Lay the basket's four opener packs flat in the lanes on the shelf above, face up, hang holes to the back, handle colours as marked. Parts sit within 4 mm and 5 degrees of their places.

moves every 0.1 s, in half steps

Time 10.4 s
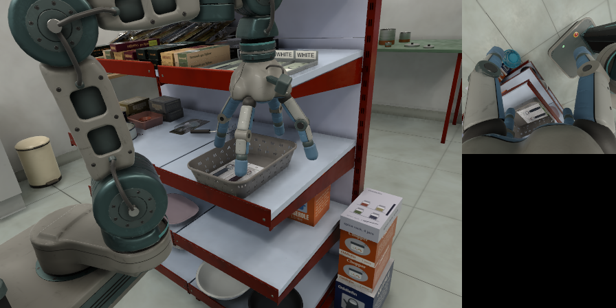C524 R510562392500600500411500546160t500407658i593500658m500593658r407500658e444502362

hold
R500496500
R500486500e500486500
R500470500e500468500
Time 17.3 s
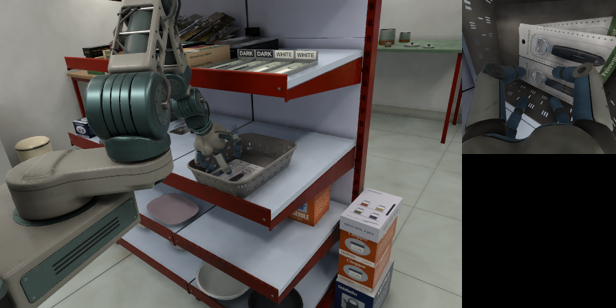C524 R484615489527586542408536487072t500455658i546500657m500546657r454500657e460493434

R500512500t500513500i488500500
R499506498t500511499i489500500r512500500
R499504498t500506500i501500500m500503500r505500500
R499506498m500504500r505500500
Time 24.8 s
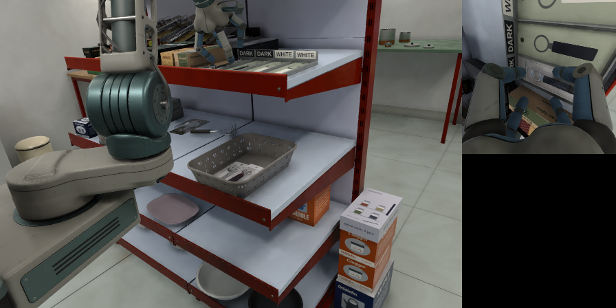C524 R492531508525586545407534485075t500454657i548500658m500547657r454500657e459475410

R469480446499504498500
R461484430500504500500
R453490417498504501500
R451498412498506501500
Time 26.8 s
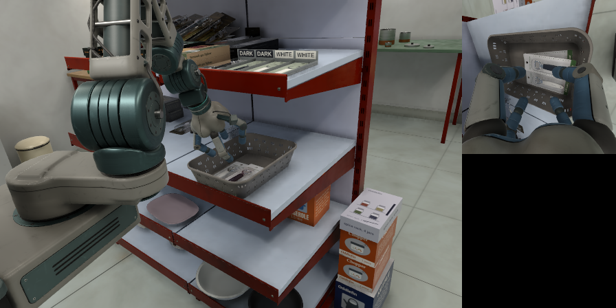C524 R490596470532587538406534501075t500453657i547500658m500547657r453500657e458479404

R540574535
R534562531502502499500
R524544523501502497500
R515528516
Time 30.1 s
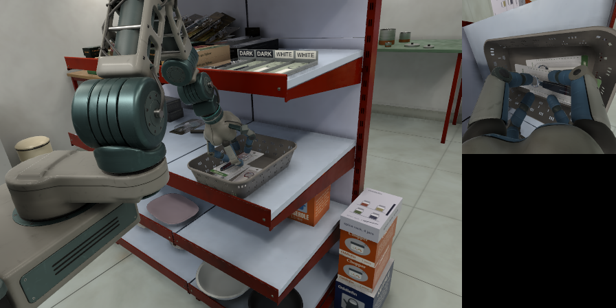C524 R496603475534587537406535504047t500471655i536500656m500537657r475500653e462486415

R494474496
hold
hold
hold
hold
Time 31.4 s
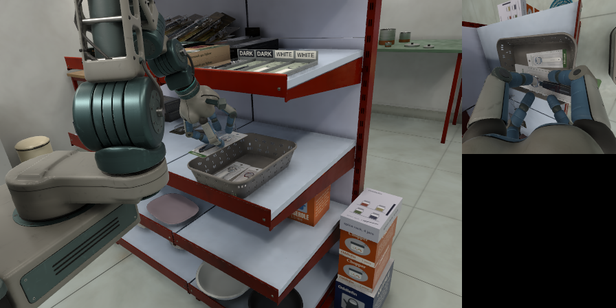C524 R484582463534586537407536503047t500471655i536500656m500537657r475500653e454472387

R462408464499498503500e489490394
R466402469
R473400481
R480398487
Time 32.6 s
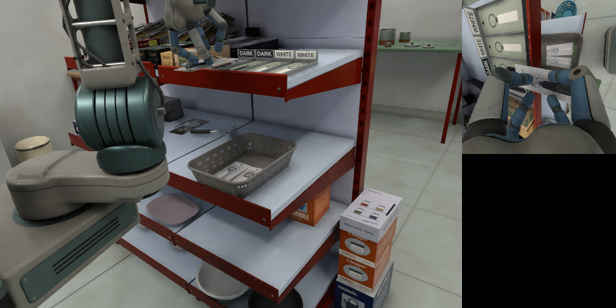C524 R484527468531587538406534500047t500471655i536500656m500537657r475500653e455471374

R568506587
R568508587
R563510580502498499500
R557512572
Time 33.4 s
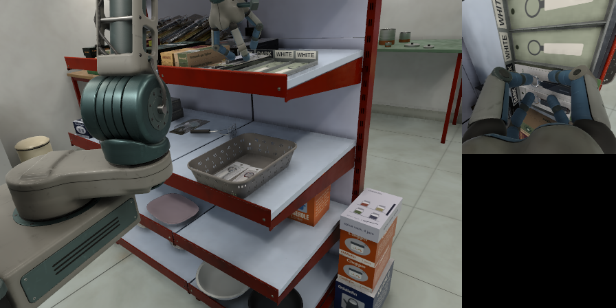C524 R506531496531587538406534499047t500471655i536500656m500537657r475500653e461475404

R504502505
hold
hold
hold
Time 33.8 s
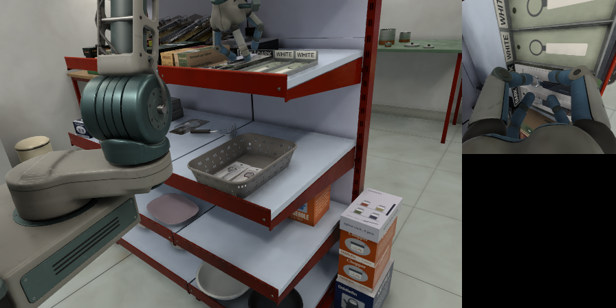C524 R507531496531587539406534499047t500471655i536500656m500537657r475500653e461475404

R506508509502498499500
R508514514
R507516512
R502512506
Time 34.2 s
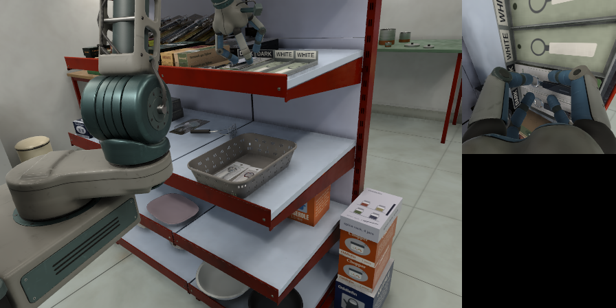C524 R508534499531586540406534498047t500471655i536500656m500537657r475500653e462476406

R500512500
R500510500
R500508500
R500506500
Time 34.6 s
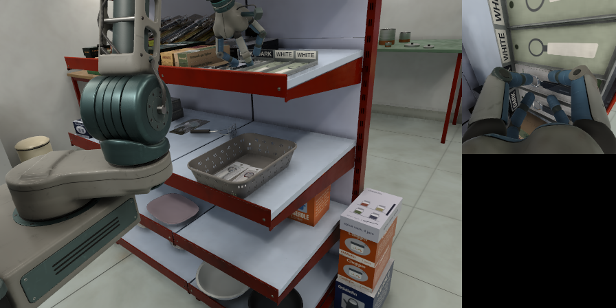C524 R508536499531586540406534499047t500471655i536500656m500537657r475500653e462476406

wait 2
R500500500i489500497
R501498502t500497501i492500498m500491498r496500502
R503494503t500491502i499500500m500499500r489500503
R503490501t500488503i505500501m500504501r485500504
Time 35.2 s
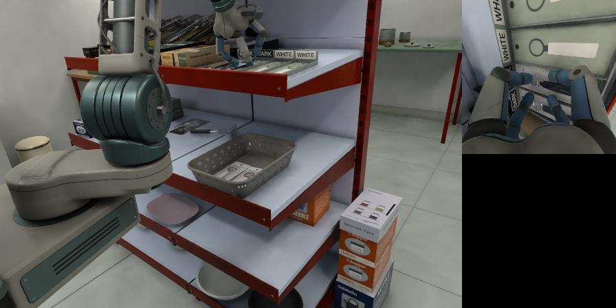C524 R508536499531587539406534498051t500468656i537500657m500538657r471500655e462476406

R499486498t500485502i510500501m500510501r482500503
R496482495i511500501m500510500
R485480484i507500500m500507500
R473478472500498500500i502500500m500502500
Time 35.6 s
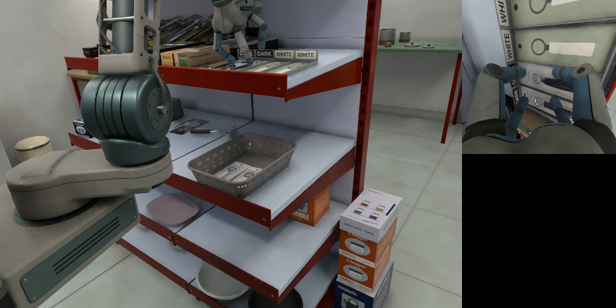C524 R507532498531586540406534498074t500454658i547500658m500547658r455500658e462475405

R458478455
R444482443
R434490434497498499500
R430500429
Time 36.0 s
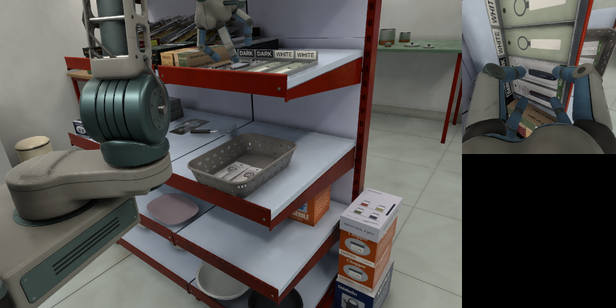C524 R496528486531586540406535497075t500453658i547500658m500547658r454500658e457472391

R429514432498498501500
R432528435498498501500
R439546445498496501500
R444564454e494500459
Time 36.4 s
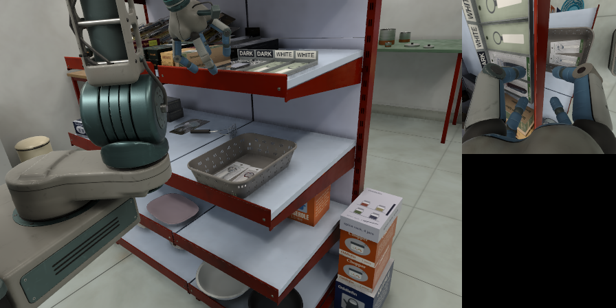C524 R481534472531586541407536495075t500453658i547500658m500547658r454500658e455471376

R454580467
R462590476498498501500
R474598493498496501500
R483602500499496503500
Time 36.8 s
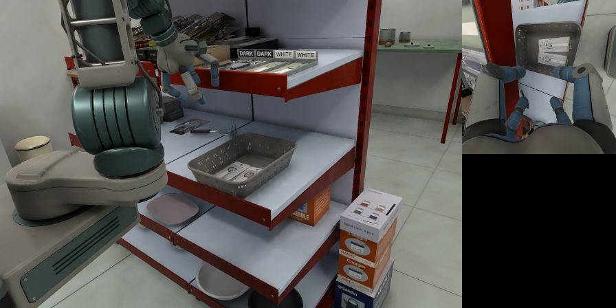C524 R473553467530586540407536494075t500453658i547500658m500547658r454500658e454471375

R488600507499496503500
R495600515
R505600524500498500500
R516596528500498500500
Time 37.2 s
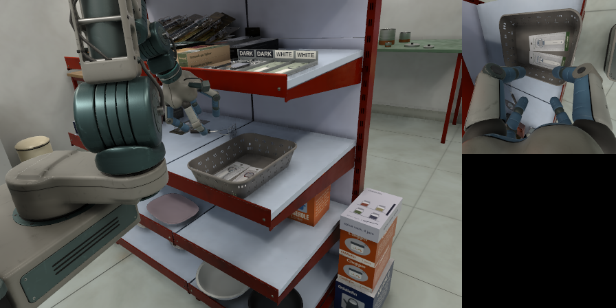C524 R472572470529587540407535492075t500453658i547500658m500547658r454500658e453473389

R524592538500496500500
R531588546e509540591
R535588548500498500500e514554594
R536584546500498500500e519558589
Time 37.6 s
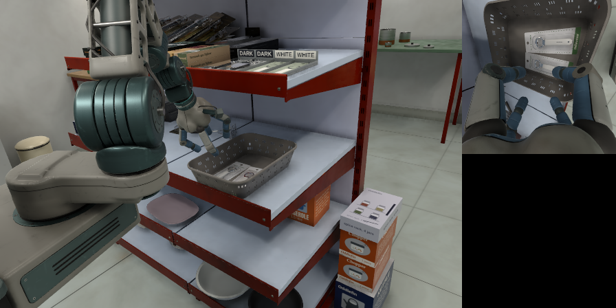C524 R477593478528587540407535490075t500453658i547500658m500547658r454500658e454481410

R531576544
R526562537502498499500
R519544527
R514528518
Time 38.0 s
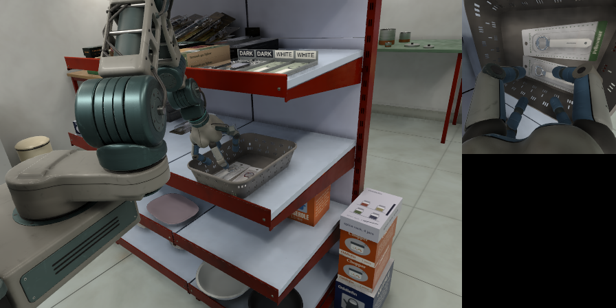C524 R483609487528587541407535489075t500453658i547500658m500547658r454500658e458491423

R508512510500498500500
R503502503
hold
hold
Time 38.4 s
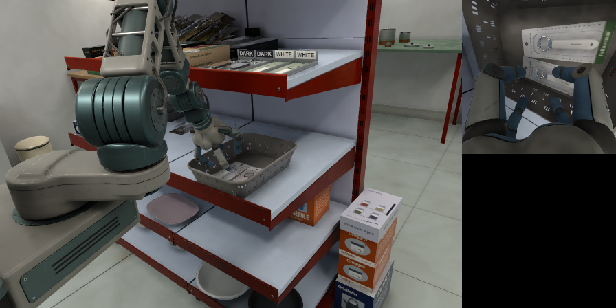C524 R484611488527587541407535488075t500453658i547500658m500547658r454500658e459492425

R504520505502504499500
R507540508502508499500
R507542506
R503530503t500506500i494500500m500493500r506500500
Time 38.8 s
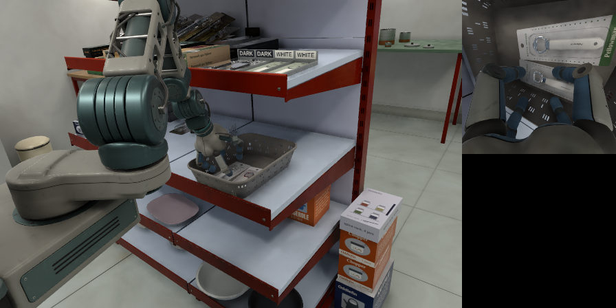C524 R485617489529587540407535491075t500453658i547500658m500547658r454500658e459497430

R500518500t500512500i488500500m500487500r512500500
R500512500t500512500i488500500m500487500r512500500
Rt500512500i487500500m500488500r512500500
R499504498t500500499i497500499m500497498r502500499
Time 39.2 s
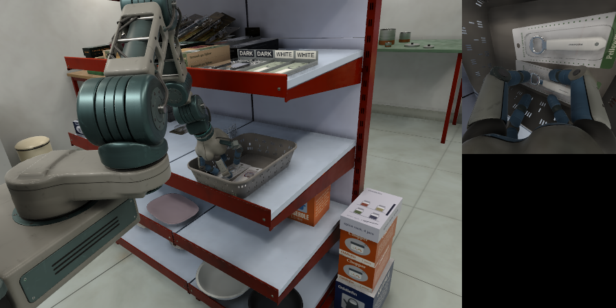C524 R485619489529587541407535491053t500466658i538500658m500538659r466500658e459499432

R498506496t500500498i493500496m500492496r504500497
Rt500502497i488500494m500487494r507500495
R496506495r508500496
R496504495r505500498
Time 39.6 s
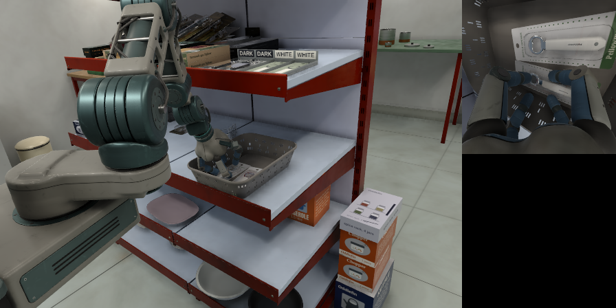C524 R485620489529587541407535492049t500469655i537500656m500536657r472500654e459499432

R498504494
R498506494
R498504494
R498502496
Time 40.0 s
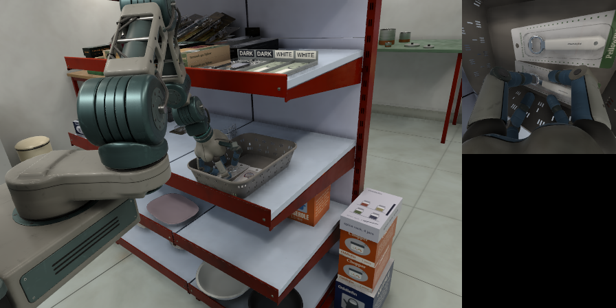C524 R485620488529587541407535492048t500470655i537500656m500536657r474500653e459499432

R498494496
R498484496
R497464499i488500497
R497446499
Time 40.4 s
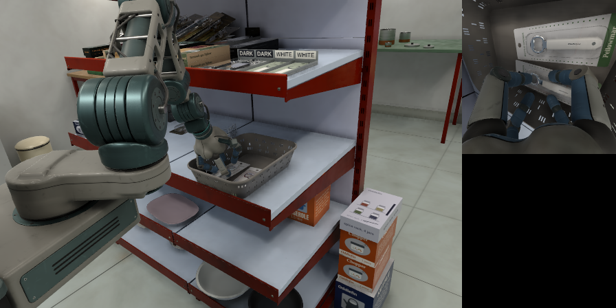C524 R485616488529587540407535492048t500470655i537500656m500536657r474500653e459496429

R497434499e495456450
R497430497
R495440493
R493460494
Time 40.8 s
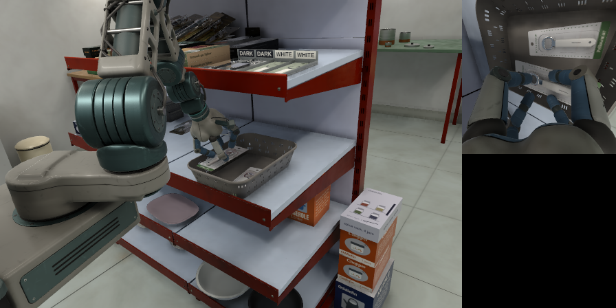C524 R484604487529587541407535492048t500470655i537500657m500536657r474500653e457487420

R497480497
hold
hold
hold
hold
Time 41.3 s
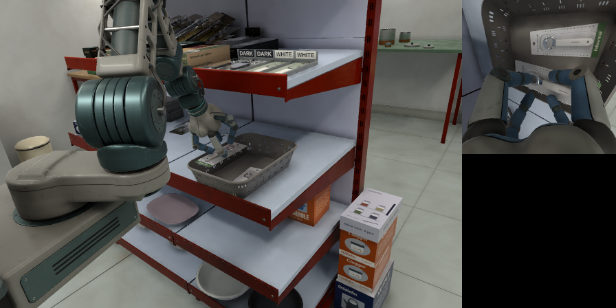C524 R483600486529587540407535491048t500470655i537500657m500536657r474500653e457486418

R494494491
R491486482
R485470469
R480458456
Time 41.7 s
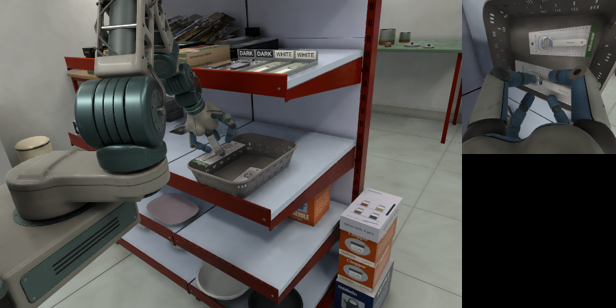C524 R481597483529587541407535491048t500470655i537500657m500536657r474500653e456483413

R477442444
R477432438
R480424435500500500500
R485420437
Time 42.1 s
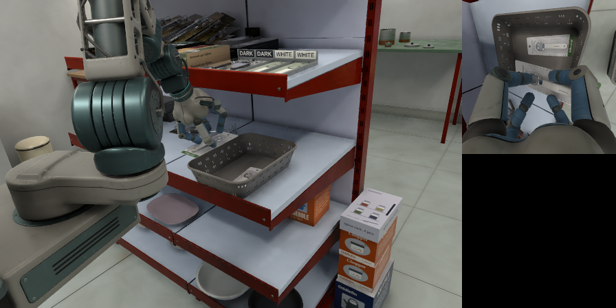C524 R476582470529586541407535492048t500470655i537500657m500536657r474500653e453474394

R489416440
R492414443
R499412449
R503408455
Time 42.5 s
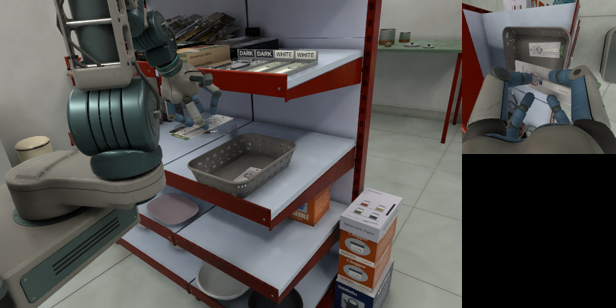C524 R475564457529586541407536492048t500470655i538500657m500536657r474500653e454471370

R507404465499498498500e495504420
R513402473
R518402482
R527406493
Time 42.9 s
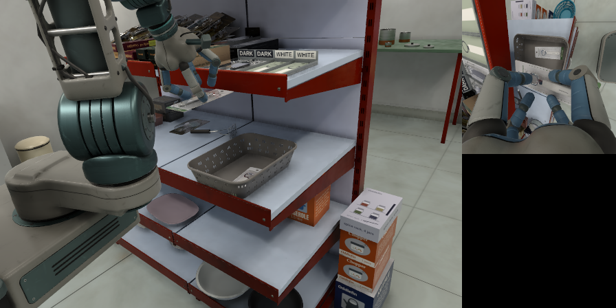C524 R477546451530586542407536491048t500470655i538500657m500536657r474500653e453472355

R538416508498500501500
R546430522
R558452541
R568472556
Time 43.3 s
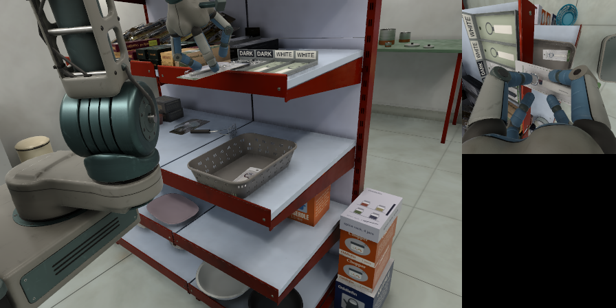C524 R485529454529587541407536490048t500470655i538500657m500536657r474500653e452471359

R574490565
R575502569
R576506571
R576508571
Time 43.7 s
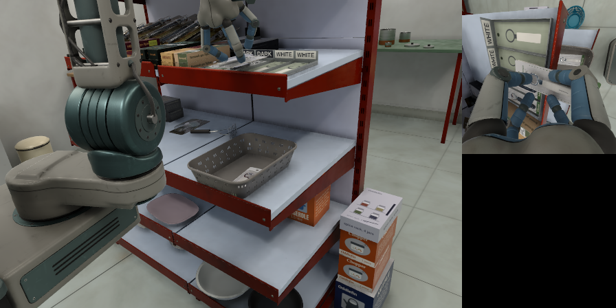C524 R503527469529587540407535490048t500470655i538500657m500536657r474500653e456471377

R570510566
R563512559
R547512548
R534510536
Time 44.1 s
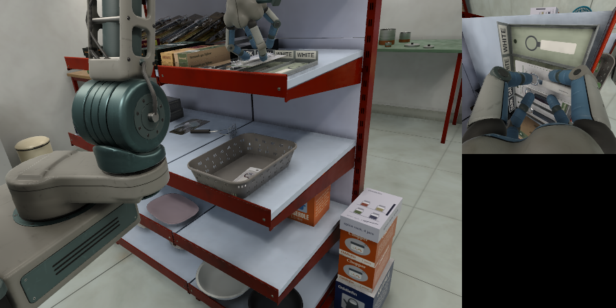C524 R516529481529587540407535490048t500470655i538500657m500536657r474500653e463474392

R520508522
R509506511
R502502504502498499500
hold
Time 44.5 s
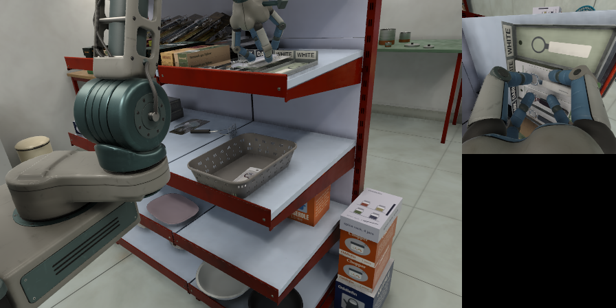C524 R520531485529586541407536490048t500470655i538500657m500536657r474500653e465475395

R500500500
hold
R500500500
R500500500
R507506506
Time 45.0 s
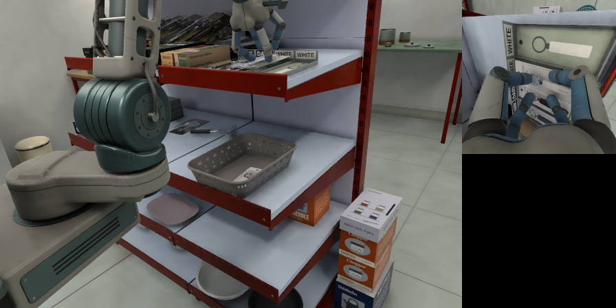C524 R520531485529586542407536490048t500470655i538500657m500536657r474500653e465475395

R512514514498502501500
R509516511
R502514506
R500510500
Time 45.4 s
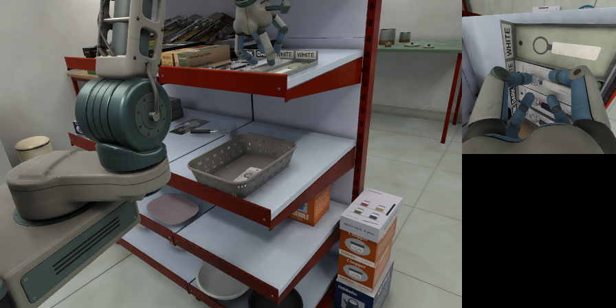C524 R521534487529587540407535490048t500470655i538500657m500536657r474500653e467476398

R500510500
R501510502
R500506500
hold
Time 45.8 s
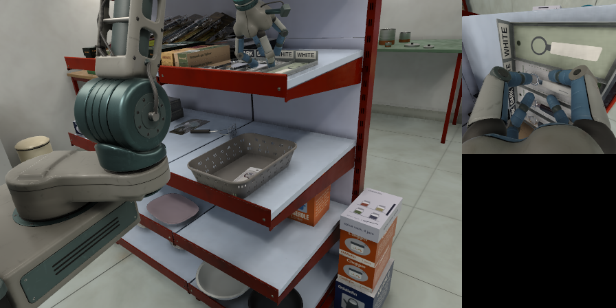C524 R521536487529587541407536490048t500470655i537500657m500536657r474500653e467476398

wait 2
R500500500i489500497m500489497r499500501
R501498502t500496501i494500498m500495498r494500502
R502494504t500491502i501500500m500502500r487500503
R501490502t500488503i505500501m500506501r484500504
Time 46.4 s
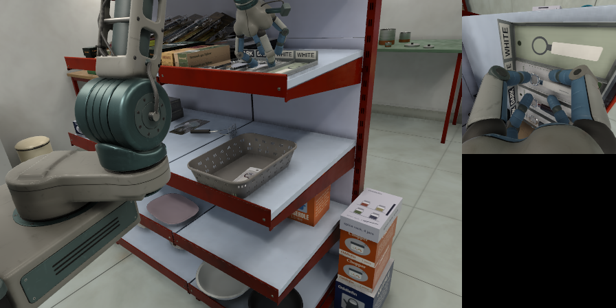C524 R522535488529587540407535490053t500466656i538500657m500538657r469500655e467476399

R499486498t500487502i510500501m500510501r484500503
R496482495i510500500m500510500
R485480484i506500500m500506500
R473478472i501500500m500501500
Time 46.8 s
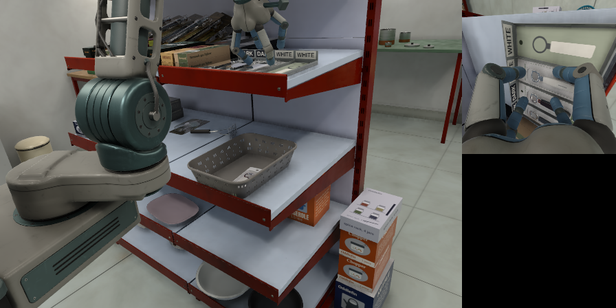C524 R519531485529587541407536490076t500453658i548500657m500548657r454500658e466475397

R459478456
R447482444500498500500
R436490433
R429498427
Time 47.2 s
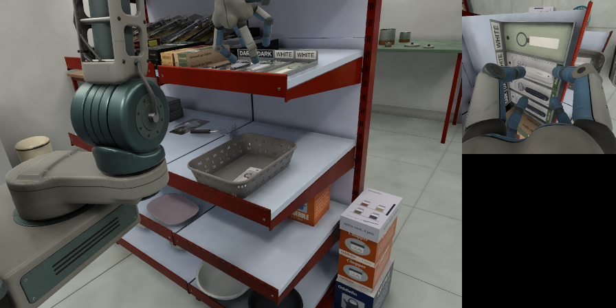C524 R509528475529586541407536490075t500453658i547500658m500547658r454500658e459472383

R432512428
R435528436
R441548444
R446564453
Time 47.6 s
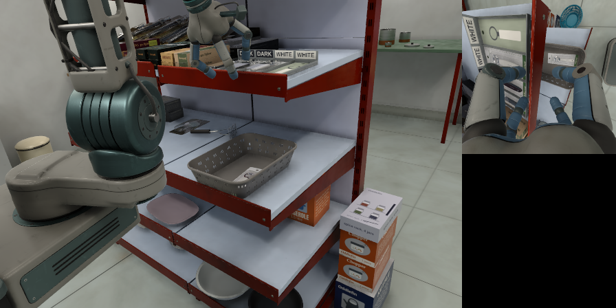C524 R494536459529586541407536490075t500453658i547500658m500547658r454500658e453471366

R458578465499498503500
R467588477
R478596487
R484600498
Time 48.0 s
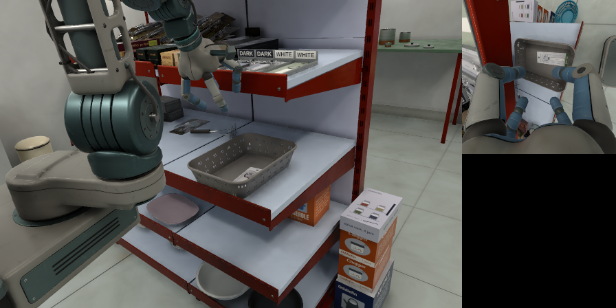C524 R487556455528587541407536489075t500453658i547500658m500547658r453500658e452471363

R491602506498498501500
R498602512
R508598520
R517594530
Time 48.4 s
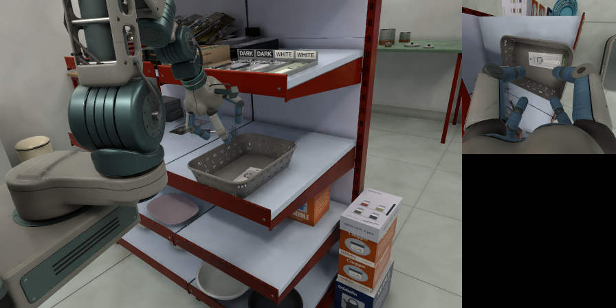C524 R487575458528587541407535488075t500453658i547500658m500547658r453500658e455471378

R525592540
R533588543
R537586548
R537584548501498502500
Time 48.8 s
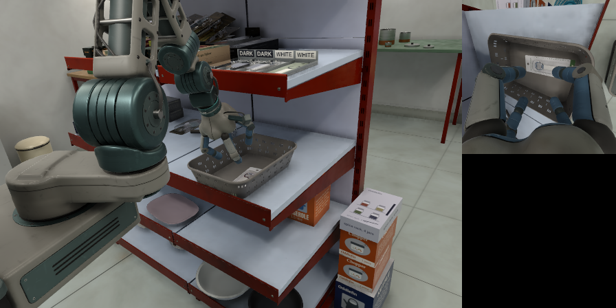C524 R493595466527587541407535488075t500453658i547500658m500547658r453500658e462477403

R533574543
R528562536
R519544527
R514528518
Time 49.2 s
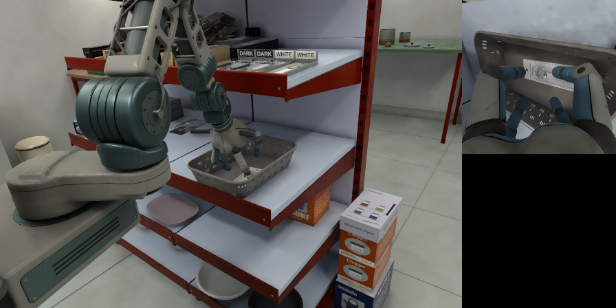C524 R499609474526587541407534487075t500453658i547500658m500547658r453500658e469487418

R507512508e499530477
Re493524466
hold
R500500504
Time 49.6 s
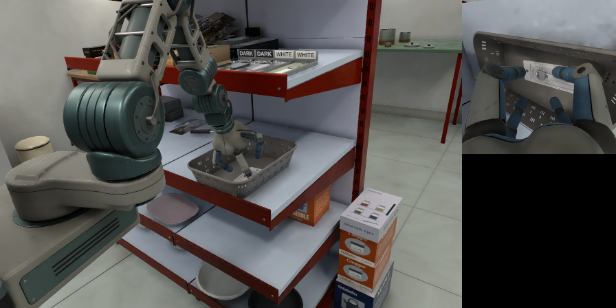C524 R500610475526587541407534487075t500453658i547500658m500547658r453500658e469491415

hold
hold
R502498499
R502498499
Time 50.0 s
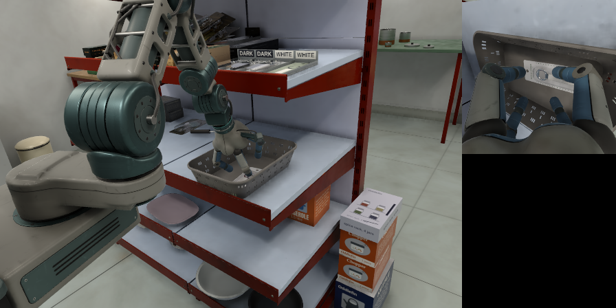C524 R500610475526587541407534487075t500453658i547500658m500547658r453500658e469491415

hold
hold
hold
R502524504
R505546507
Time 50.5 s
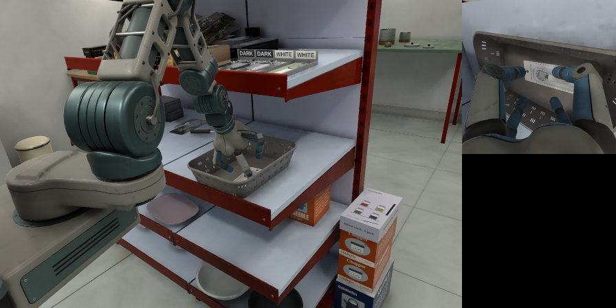C524 R500611475526587541407534487075t500453658i547500658m500547658r453500658e470492416

R505548507
R502534504t500506500i494500500m500494500r507500500
R500520500t500512500i488500500m500488500r513500500
R499510498t500512500i488500500m500488500r513500500
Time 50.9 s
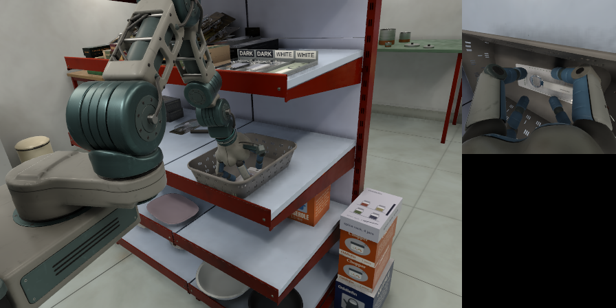C524 R501619476526587541407534487069t500456658i544500658m500544658r456500658e472497421

R497506499t500512500i488500500r512500500
R497504497t500500499i498500499m500497499r502500499
R497506497t500500498i493500497m500493497r504500497
R498506496t500502497i488500495m500487495r507500495
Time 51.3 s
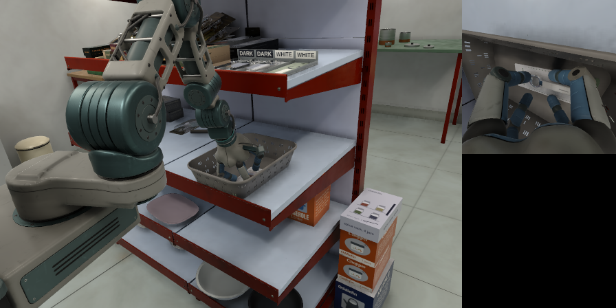C524 R501620476527587541407534487053t500466657i537500658m500538658r468500657e471498421

R498506494500500500500r508500496
R498506494
R497506493
R498506494r501500500
